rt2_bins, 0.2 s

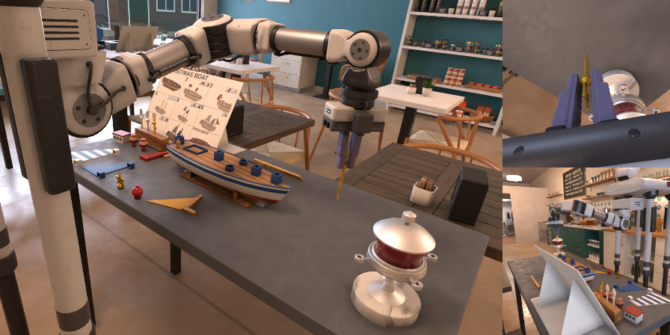R 593 -393 228, 0 1 -100, 76 -65 0, 12. Base. Camera -87 -639 502, 75 53 -40, 60 -79 8

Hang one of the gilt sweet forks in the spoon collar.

0 121 92 127 128 128 120 255 128 128 128
